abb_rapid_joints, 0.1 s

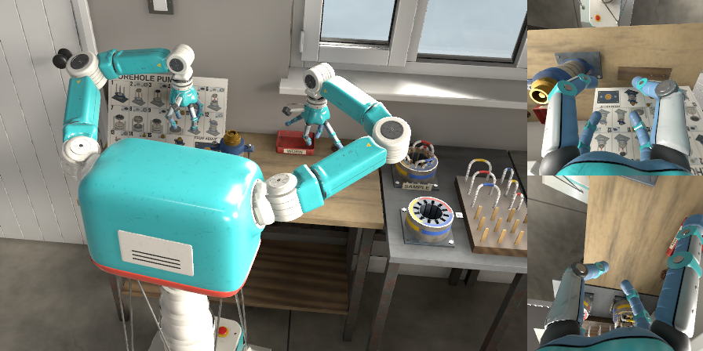R joints 93 74 -66 109 -73 97 -101, 438 -282 237, 1 1 -100, 92 -38 0, 28, tips 0 -21 124, 96 0 109, 0 21 123, -96 0 108. L joints 102 49 -62 110 -70 100 -132, 383 110 261, -1 0 -100, -79 61 0, 65, tips 0 39 123, 39 0 123, 0 -39 123, -40 0 123. Torso joints 329. Camera -933 -469 1247, 74 18 -65, 25 -97 2
T_ROB_R: MoveAbsJ [93.4,74.4,-66.3,108.7,-72.9,97.1,-100.8], vmax, fine, tool0;
T_ROB_R: g_MoveTo 28.4;
T_ROB_R: Set_thumb [0.0,-20.8,123.5];
T_ROB_R: Set_index [96.2,0.0,108.6];
T_ROB_R: Set_middle [0.0,21.0,123.5];
T_ROB_R: Set_ring [-96.4,0.0,108.5];
T_ROB_L: MoveAbsJ [102.1,48.8,-62.3,109.6,-69.8,100.0,-131.7], vmax, fine, tool0;
T_ROB_L: g_MoveTo 65.2;
T_ROB_L: Set_thumb [0.0,39.2,123.0];
T_ROB_L: Set_index [39.4,0.0,123.1];
T_ROB_L: Set_middle [0.0,-39.4,122.8];
T_ROB_L: Set_ring [-39.9,0.0,123.3];
Set_torso [328.8];

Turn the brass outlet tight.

T_ROB_R: g_MoveTo 28.1;
T_ROB_R: Set_index [96.2,0.0,108.8];
T_ROB_R: Set_middle [0.0,21.3,123.3];
T_ROB_R: Set_ring [-96.1,0.0,108.8];
T_ROB_L: MoveAbsJ [99.0,59.4,-59.9,116.9,-67.2,100.5,-127.6], vmax, fine, tool0;
T_ROB_L: g_MoveTo 65.9;
T_ROB_L: Set_thumb [0.0,39.6,123.1];
T_ROB_L: Set_index [39.5,0.0,123.3];
T_ROB_L: Set_middle [0.0,-39.5,122.9];
T_ROB_L: Set_ring [-39.3,0.0,122.8];
